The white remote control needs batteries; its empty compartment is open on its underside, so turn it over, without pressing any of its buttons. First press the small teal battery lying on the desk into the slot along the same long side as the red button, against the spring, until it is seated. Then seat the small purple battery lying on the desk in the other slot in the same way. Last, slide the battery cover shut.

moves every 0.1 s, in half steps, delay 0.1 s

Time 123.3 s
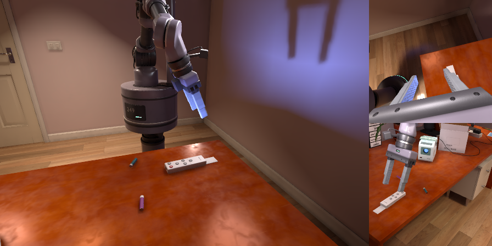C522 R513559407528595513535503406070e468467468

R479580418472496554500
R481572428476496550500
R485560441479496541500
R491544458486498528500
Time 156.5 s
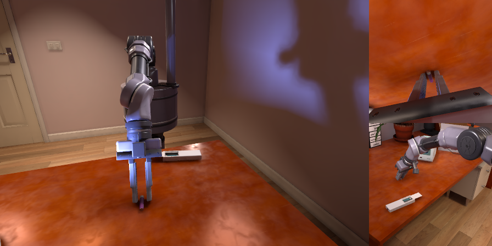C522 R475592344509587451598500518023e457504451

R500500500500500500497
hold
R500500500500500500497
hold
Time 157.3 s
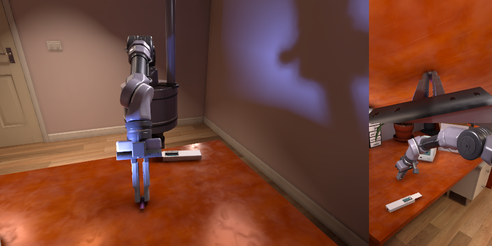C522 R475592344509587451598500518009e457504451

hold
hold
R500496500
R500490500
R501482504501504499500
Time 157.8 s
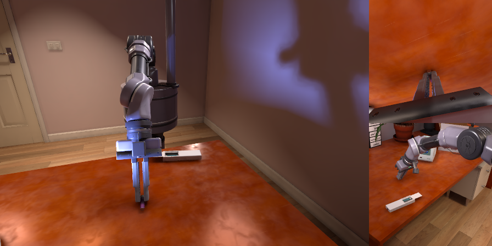C522 R475591344509587451598500518009e457503451

R504474513504512496500
R509468525508522494500
R512468539513532490500
R515470554518542487500
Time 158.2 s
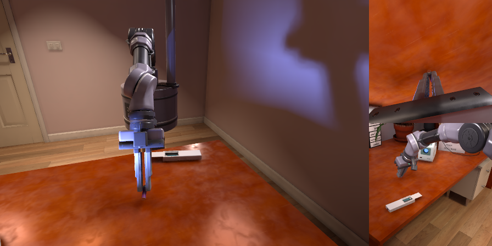C522 R477585348507588454600496506009e458497453

R519476563520552486500
R522482569521558487500
R522486572521558487500
R521490570520560488500
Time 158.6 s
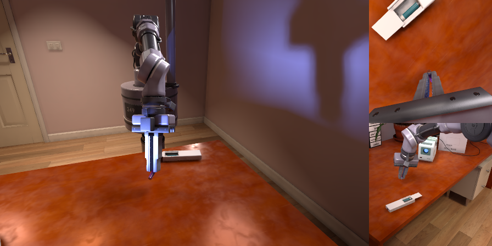C522 R481580362500594465593487465009e462486457

R521494570518560493500
R522500572518560496500
R523502570518562496500
R522506569516562498500
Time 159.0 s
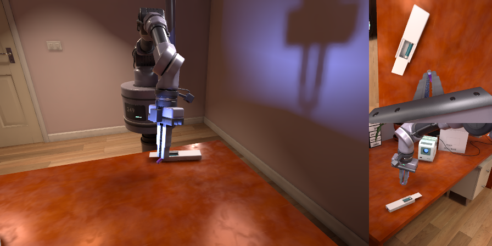C522 R485579378493597479567489426009e467479461

R521510570514562500500
R521512568513558501500
R518512556511550503500
R513510544509538503500
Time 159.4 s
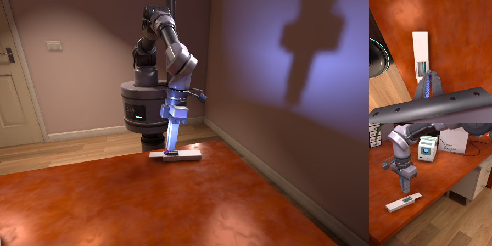C522 R490581392486599492527496404009e472477463

R509508531506526503500
R506506517504514501500
hold
hold
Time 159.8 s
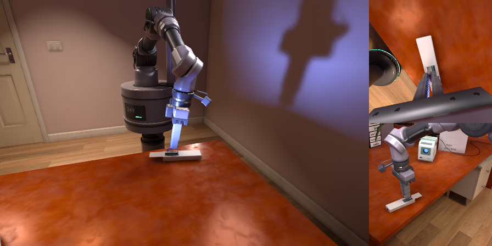C522 R492583398484599498511500401009e474478464

R499498501500500500500
hold
R500500500
R500504500
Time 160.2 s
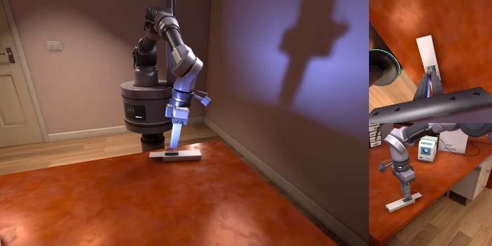C522 R492582398484599498511500401009e474478464

R500508500
R499514499
R499520499
R497520500
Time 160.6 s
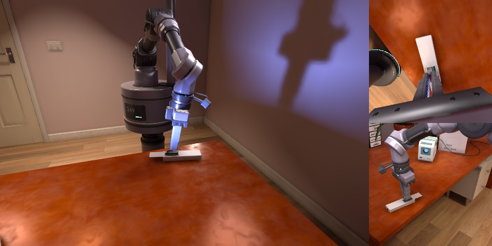C522 R492585398484599499511500401009e475479464

R497516500
R497510500
R497504500
R499502501
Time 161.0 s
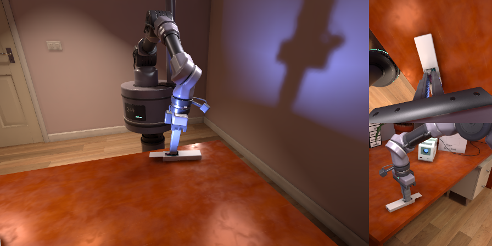C522 R491588398484599499511500401009e474481463

hold
hold
hold
R500500500500500500504
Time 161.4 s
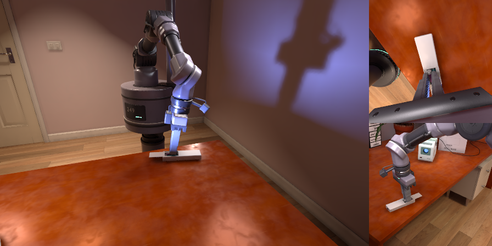C522 R491588398484599498511500401009e474481463

hold
R500498500
R500494500
R500488500499498499500
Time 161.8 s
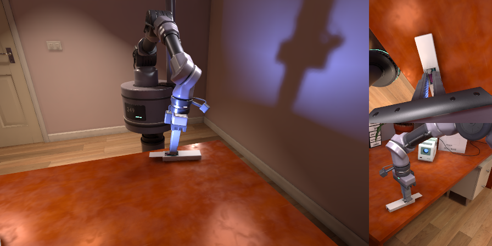C522 R491588398484599498511500401013e474481463

R500484500500490497500
R499482499501476496500
R500486497501460496500
R500492497500448494500
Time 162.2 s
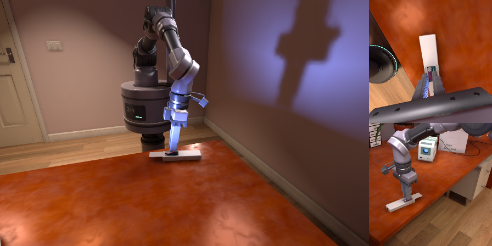C522 R491584398487599496524500403013e473477464

R500494497499440493500
R500494497499438493500
R500494497497438494500
R500496497496436496500
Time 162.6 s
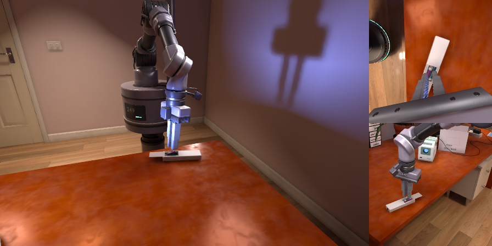C522 R491583397496599490569496428013e470471466

R499496496494436494500
R499498496493438496500
R501496496491438497500
R503496497490438499500
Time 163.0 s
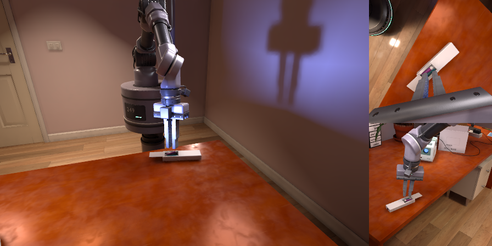C522 R491582396504599485593491464013e467468467

R500496497489442500500
R499498499492452500500
R499500499494466500500
R500500497494480500500
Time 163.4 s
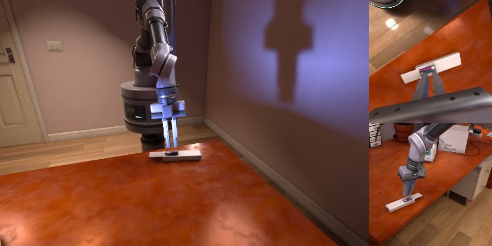C522 R491582396511598481599490507013e465465468

hold
hold
hold
R500502500500500500532
R500506500
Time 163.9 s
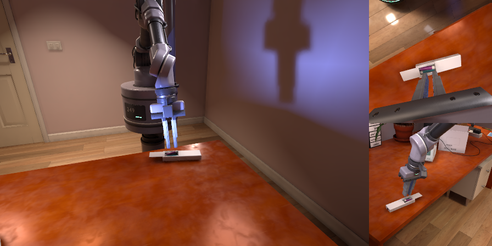C522 R491582396512597480599490510013e464465468

R500508500501500501500
R500510500500500503500
R500512500500502503500
R500512500500502503500
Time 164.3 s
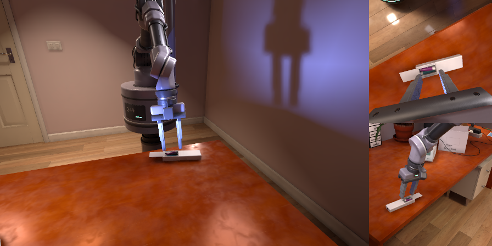C522 R491584396510597480599492510045e465466468

R500512500
R500510500500500503500
R499508501
R497508500
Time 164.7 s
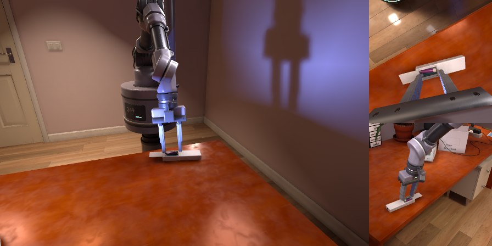C522 R491586396508598480599493510045e466468467

R496504499
R496502499
R494502500500500497500
R496504499500500494500
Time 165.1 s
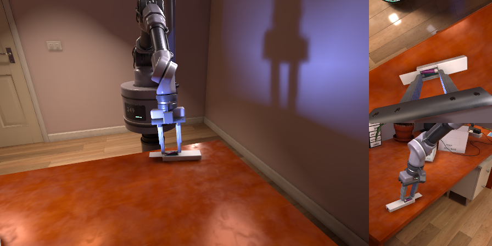C522 R490587396509598480599493510045e466468467

R499508499500500492500
R499510501501500490500
R499506501501500490500
R500510500501500493500
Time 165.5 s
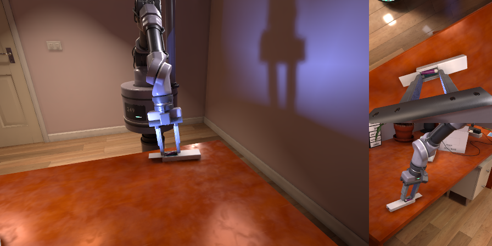C522 R489588395515597480599487510045e463468466

R500510500501500496500
hold
hold
R501510501500500497496
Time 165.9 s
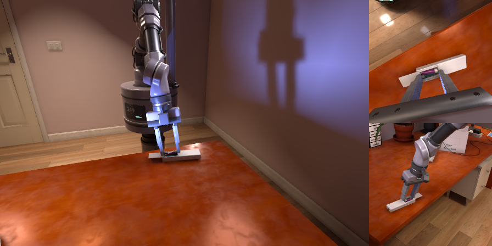C522 R489588395517597481598485510045e462468466

hold
R500510500501500499496
hold
R500510500500500500497
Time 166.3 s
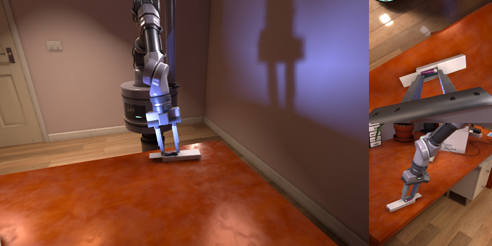C522 R489588395517597481598484510041e462468466

hold
hold
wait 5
R500510500500500503500
R501512501500500506500
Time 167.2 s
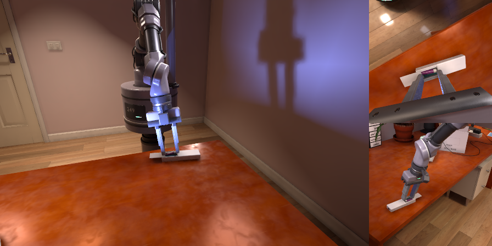C522 R489588395517597480598485510038e462468466

R501512501500500508500
R500512500500500508500
R501508501500500506500
R501504501
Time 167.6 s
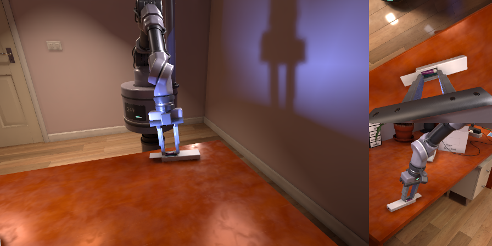C522 R489588396511597480599491510038e465469466

R501496501501500501500
R503486500500502500500
R506480500503510494500
R504482501507520487500
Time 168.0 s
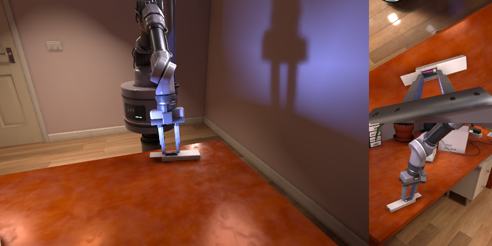C522 R490586396510598480599492508038e465467467

R503488500511534483500
R504494501515548479500
R506498503520554477500
R504498501522554477500
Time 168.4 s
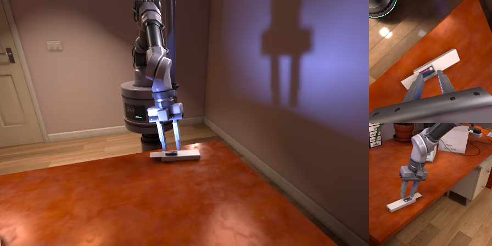C522 R491584396518597485595479477038e462468466

R503498500522552477500
R504498501524552479500
R504498501527554481500
R504498501528552483500
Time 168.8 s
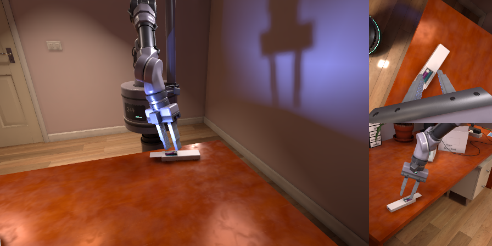C522 R492583396530595493572473437038e458471463

R504498501528552483500
R503498503530550484500
R503498503531550486500
R504498501532548487500
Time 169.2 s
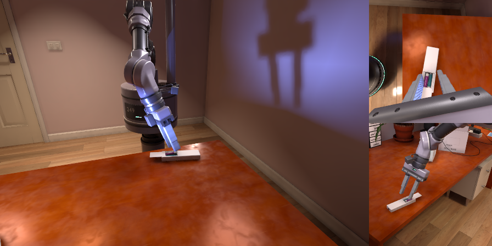C522 R493583397539592500542482411038e456473461

R504498501527538490500
R501500501517526494500
R500500500508512497500
hold
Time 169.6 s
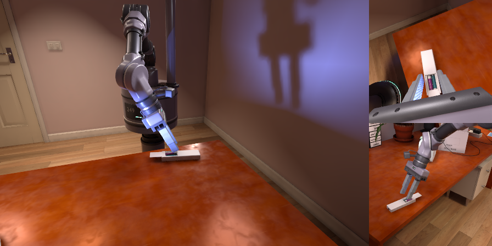C522 R493582397546589505513499401038e453477459

R501500499500500500500
hold
hold
R499502501497500500462
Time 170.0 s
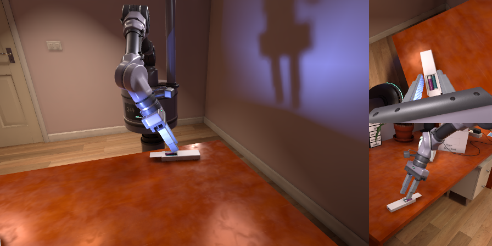C522 R493582397546588505512500401038e453477459

R499504501494500500500
R500506500491500497500
R499508499489498497500
R499508499487498499500
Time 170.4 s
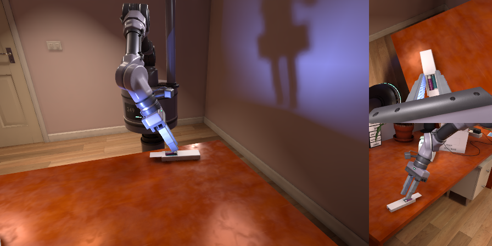C522 R493583397547588502512496401017e453476459

R500508500487500499500
R500508500487500499500
R499508499490500499500
R497508500493500499500
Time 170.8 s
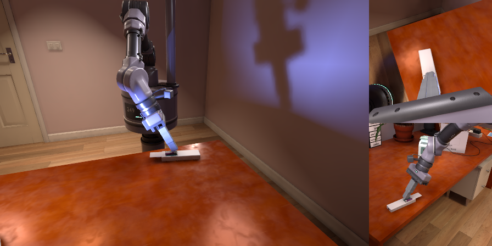C522 R493585397548587494512486402000e453473461

R499510501
R500510500
R500510500499500501500
R500508500
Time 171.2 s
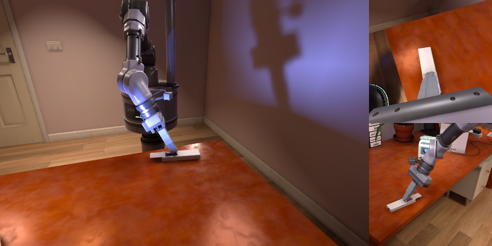C522 R493587397549587491512483402000e453473461

R501506501
R501502501
R499496501
R489490497506500500500
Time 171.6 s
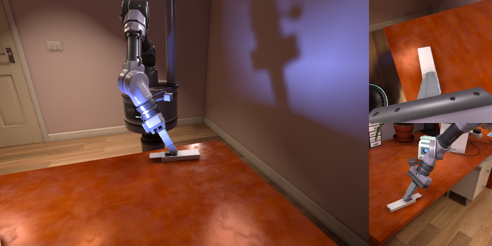C522 R493588397548587490512482402000e453473461

R476488496511500500500
R460494495517500503500
R452498495520500503500
R458498495517500503500
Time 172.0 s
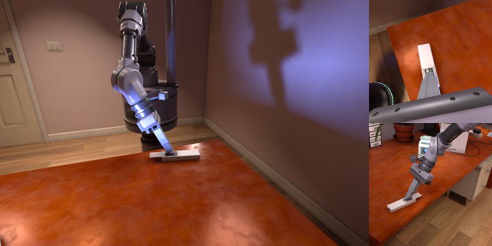C522 R486586396547588499512492401000e448477458

R469500498513500501500
R486500500
R496500499
hold
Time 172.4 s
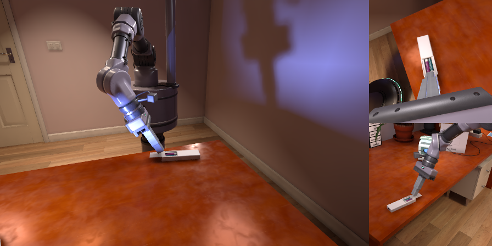C522 R481586396547588506512500401000e446480457

hold
R514500500
R531500502497498500500
R548502502494498500500
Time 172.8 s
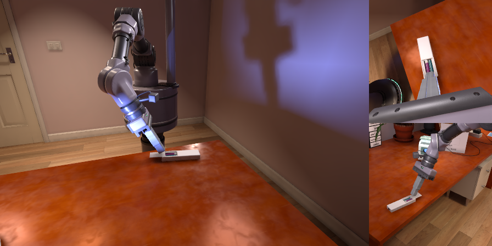C522 R484586396547588505513499401000e448479457

R557502502493500499500
R544504501494500500500
R527506501
R513508501499500499500
